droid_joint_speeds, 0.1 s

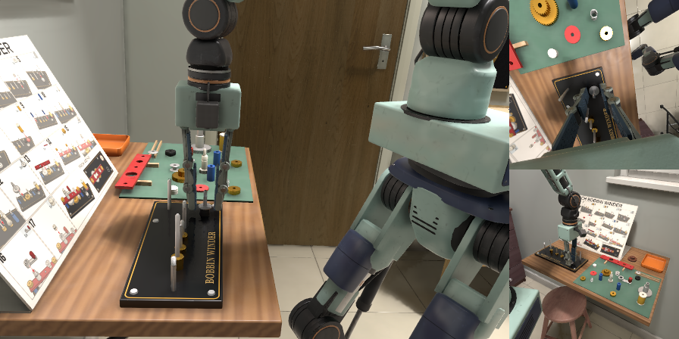R joints -9 36 -26 118 29 32 -105, 443 -98 846, 0 0 -100, -92 40 0, 28. Torso joints 359. Base. Camera 689 492 1137, -46 -81 -35, -88 47 7

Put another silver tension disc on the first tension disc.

[-0.06, -0.12, -0.08, 0.01, -0.09, 0.10, 0.08, 0.73, 0.000, 0.000, 0.000, 0.00]
